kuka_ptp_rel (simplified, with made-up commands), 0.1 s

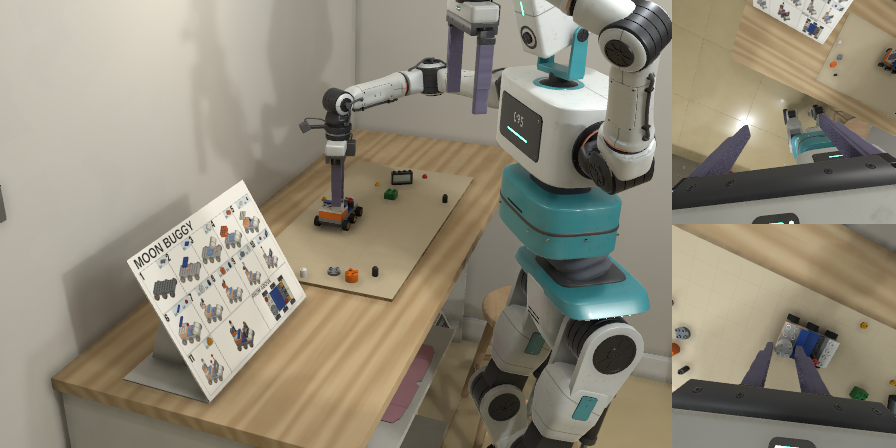R joints 73 71 -78 97 -96 87 -136, 444 -415 98, 0 0 -100, -31 -95 0, 40. L joints 162 29 -118 85 148 -110 50, 330 174 530, 0 0 -100, 0 -100 0, 128. Torso joints 383. Base. Camera 818 1492 923, -17 -89 -42, -98 19 0

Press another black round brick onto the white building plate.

R: PTP_REL {A1 0.48, A2 -0.39, A3 0.35, A4 1.15, A5 0.15, A6 0.91, A7 1.48}
